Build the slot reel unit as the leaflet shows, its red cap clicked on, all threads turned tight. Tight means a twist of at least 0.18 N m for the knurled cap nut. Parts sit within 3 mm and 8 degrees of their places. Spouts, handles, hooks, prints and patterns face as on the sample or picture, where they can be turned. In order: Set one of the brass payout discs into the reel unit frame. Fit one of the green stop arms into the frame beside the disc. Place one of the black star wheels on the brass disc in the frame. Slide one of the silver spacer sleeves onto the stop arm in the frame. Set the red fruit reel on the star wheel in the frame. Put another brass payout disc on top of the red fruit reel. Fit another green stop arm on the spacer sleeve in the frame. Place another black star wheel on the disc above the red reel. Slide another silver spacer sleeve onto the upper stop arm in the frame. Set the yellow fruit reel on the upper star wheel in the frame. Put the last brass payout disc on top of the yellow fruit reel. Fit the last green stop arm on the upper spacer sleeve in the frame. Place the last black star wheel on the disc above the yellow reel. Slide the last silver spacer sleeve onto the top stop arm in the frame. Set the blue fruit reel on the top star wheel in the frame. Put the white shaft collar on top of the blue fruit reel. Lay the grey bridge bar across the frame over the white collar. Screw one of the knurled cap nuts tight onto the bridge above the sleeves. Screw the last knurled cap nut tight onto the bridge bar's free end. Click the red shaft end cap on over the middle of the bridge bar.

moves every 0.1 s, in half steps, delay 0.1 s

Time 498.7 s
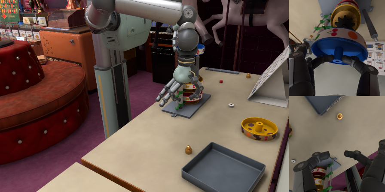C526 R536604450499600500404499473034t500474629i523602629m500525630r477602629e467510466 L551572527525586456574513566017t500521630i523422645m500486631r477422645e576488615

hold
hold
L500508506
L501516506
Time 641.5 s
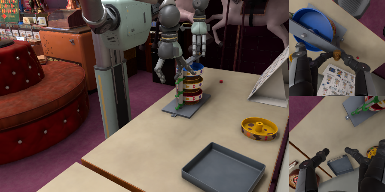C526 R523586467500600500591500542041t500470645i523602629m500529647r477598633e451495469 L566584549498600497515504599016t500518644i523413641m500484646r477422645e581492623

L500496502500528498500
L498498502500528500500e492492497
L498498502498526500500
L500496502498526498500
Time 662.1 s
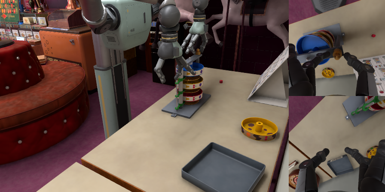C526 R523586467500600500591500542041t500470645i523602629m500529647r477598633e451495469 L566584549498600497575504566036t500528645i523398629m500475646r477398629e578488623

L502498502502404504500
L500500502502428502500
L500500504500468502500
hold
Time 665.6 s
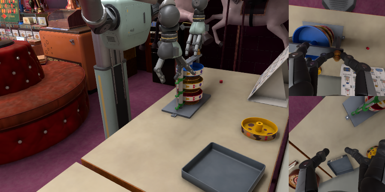C526 R522586467500600500591500542041t500470645i523602629m500529647r477598633e451495469 L565584549498600497556504583015t500518644i523422645m500486645r477421645e580490623

L506500499500514498500m500537476r500501500
L506504497500510498500t500477489m500532481
L506506497500510500500t500479490i500499500m500535479r500499500
L506506497498510500500t500478489m500535477
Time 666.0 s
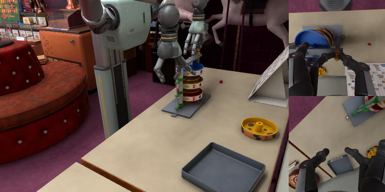C526 R522586467500600500591500542041t500470645i523602629m500529647r477598633e451495469 L565583549498600497566504575007t500513642i523422645m500488644r477422645e579489623

L506506497498510498500t500477488m500536476r500499500
L506506497500510498500m500537475r500501500
L506506497500510498500
L500500500500498500500
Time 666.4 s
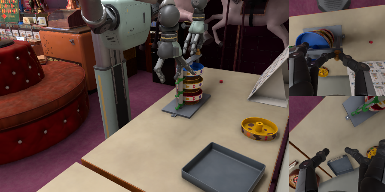C526 R522586467500600500591500542041t500470645i523602629m500529647r477598633e451496469 L565583549498600497570504571007t500513642i523421645m500488644r477421645e579489623

hold
hold
hold
hold
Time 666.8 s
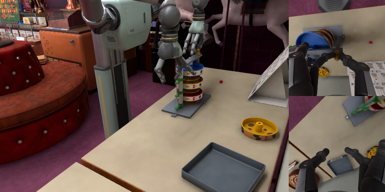C526 R523586467500600500591500542041t500470645i523602629m500529647r477598633e451495469 L565583549497600497570504572007t500513642i523421645m500488645r477422645e579489623

Lt500484493i500501500m500526486
L502498500t500496499i500501500m500507498
Lt500501500i500499500m500499500
Li500499500
Lt500501500m500499500
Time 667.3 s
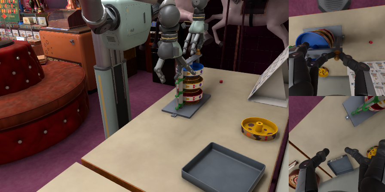C526 R523586467500600500591500542041t500470645i523602629m500529647r477598633e451495469 L565582550498600497570504571009t500514642i523421645m500488645r477422645e579489624

Lt500501500m500498500
Lt500504500m500495500
Lt500511501i500490495m500488501r500490495
Lt500515502i500486492m500487502r500484491
Lt500516502i500485491m500491501r500484490
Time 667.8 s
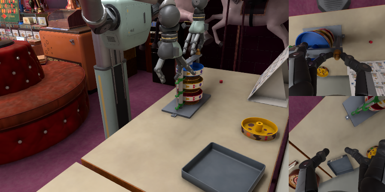C526 R523586466500600500591500542041t500470645i523602629m500529647r477598633e451495469 L565582549498600497570504571022t500520643i523416643m500480645r477417643e579489623

Lt500507502i500488492m500496501r500485490
Lt500501501i500489492
Lr500493495
Lt500498500i500496496r500497497
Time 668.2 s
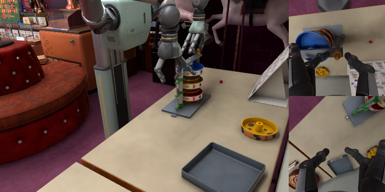C526 R523586467500600500591500542041t500470645i523602629m500529647r477598633e450495469 L565582549498600497570504571038t500530645i523401632m500474646r477400631e579489623

Li500497497
Li500496497r500498498
Lr500496496
Li500497497r500496496
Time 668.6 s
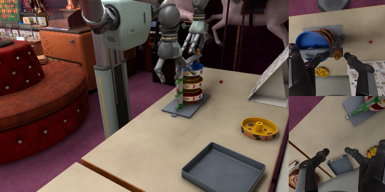C526 R523586466500600500591500542041t500470645i523602629m500529647r477598633e450495469 L565582549498600497570504571037t500528645i523399631m500474647r477400632e579489623

hold
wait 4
L502502498
L506506497498494500500
L504506498500462502500
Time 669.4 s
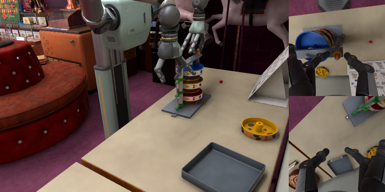C526 R523586467500600500591500542041t500470645i523602629m500529647r477598633e450495469 L565583549498600497570504571036t500528645i523397629m500474647r477400632e579489623

L502502500502426504500
L502498502502410504500e508516495
L500498502502406504500
L500498504502408504500e504508496
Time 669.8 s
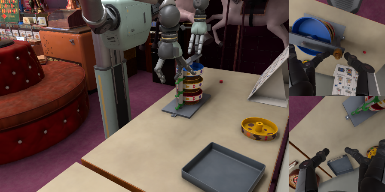C526 R523586466500600500591500542041t500470645i523602629m500529647r477598633e450495469 L566584548498600496530504595036t500528645i523397629m500474647r477400632e581492623

L500500504502410504500e494494498
L500500504502410504500
L500498504502416504500
L500498502502446502500e502506494
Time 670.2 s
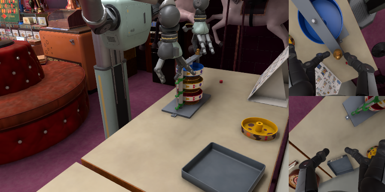C526 R522586467500600500591500542041t500470645i523602629m500529647r477598633e450496469 L566584548498600496462503592036t500528645i523397629m500474647r477400632e581493623

hold
L500498502500498500500
L498498504
Lt500499500m500502500r500497497
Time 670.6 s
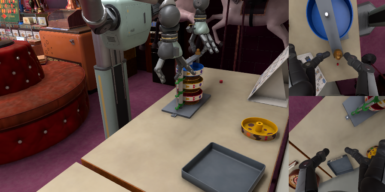C526 R523586466500600500591500542041t500470645i523602629m500529647r477598633e450495469 L567584548498600496441502580036t500528645i523397629m500474647r477400632e582493622

L498500504t500495500m500505500
L498500504
Lm500505500
L498498504t500496500m500505500
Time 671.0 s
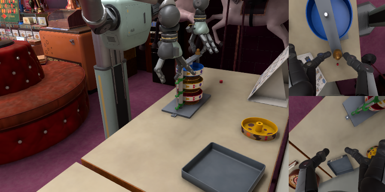C526 R523586467500600500591500542041t500470645i523602629m500529647r477598633e450496469 L566584548498600496441502581030t500525645i523397629m500478647r477401632e582493623

Lt500496500m500505500
Lt500496500m500505500
Lt500496500m500505500
Lt500500501m500501500
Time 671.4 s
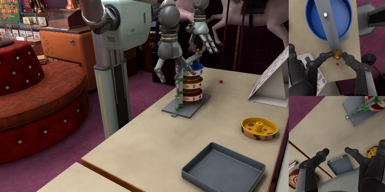C526 R523586467500600500591500542041t500470645i523602629m500529647r477598633e450496469 L566583548498600496441502581020t500521645i523397629m500483647r477401632e582493623

Lt500489496i500503503m500518492r500498498
Lt500478490i500506505m500533482r500501501
Lt500470484m500543471r500504503
Li500506505m500541473r500506504
Li500506505m500542472r500506505
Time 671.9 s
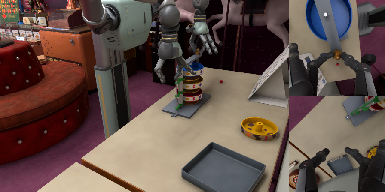C526 R523586466500600500591500542041t500470645i523602629m500529647r477598633e450496469 L566584548498600496441502581016t500519644i523403633m500485646r477404635e582493623

Li500507505r500507504
Li500507505r500507504
Li500505504r500507504
L500498502500510498500i500506504r500507504
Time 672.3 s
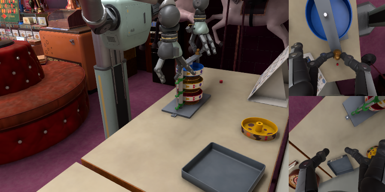C526 R523586467500600500591500542041t500470645i523602629m500529647r477598633e450495469 L566584548498600496441502581016t500519644i523410639m500485646r477413640e582493623

L498498502498522498500i500503502r500507504
L498498502498526500500i500500499r500506503
L500498502498526500500
L498498502500522498500
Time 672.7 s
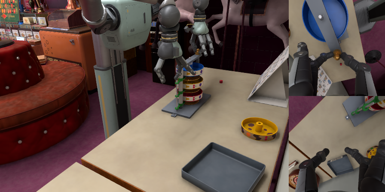C526 R523586467500600500591500542041t500470645i523602629m500529647r477598633e450496469 L566584548498600496453502588016t500519644i523415643m500484646r477420644e582493623

L500498502500492500500
hold
hold
Lr500502501
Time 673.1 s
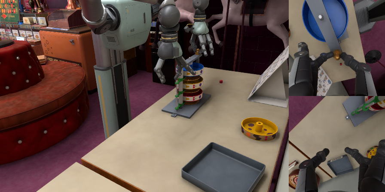C526 R523586467500600500591500542041t500470645i523602629m500529647r477598633e451496469 L566584548498600496451502587016t500519644i523416643m500485646r477421645e582493623

hold
Lt500482493i500497498m500528486r500501500
Lt500497499i500499500m500505498r500499500
L500496502t500501500m500500501
Lm500499500
L498498504t500500499
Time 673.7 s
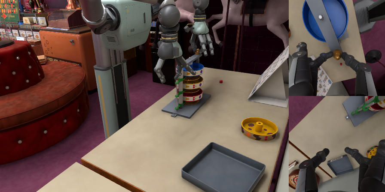C526 R523586467500600500591500542041t500470645i523602629m500529647r477598633e451496469 L566583548498600496452502588020t500521644i523416643m500483647r477421645e582493623

Lt500500499i500501501m500500499
Lt500504500i500497498m500495500r500496497
L500500502t500508500i500490494m500491499r500489494
L500500502500496500500t500508501i500489492m500491500r500483489
L500500502502482502500t500505501i500491494m500495500r500483489
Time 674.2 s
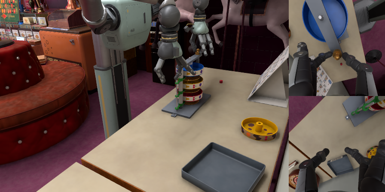C526 R523586467500600500591500542041t500470645i523602629m500529647r477598633e450496469 L566583548498600496452502588028t500524644i523414642m500478646r477417643e582493623

L500500502502476502500t500501501i500489491
L500500504500486500500r500492494
Lt500499500
Li500494495r500498498
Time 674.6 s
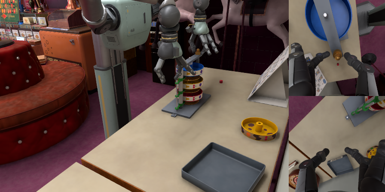C526 R523586466500600500591500542041t500470645i523602629m500529647r477598633e450496469 L566584548498600497442501581037t500528645i523405635m500474646r477400632e582494622

Li500494495r500498498
L498498502t500497500i500494494m500502500
L498498504t500495500m500504500
Lt500495500m500504500
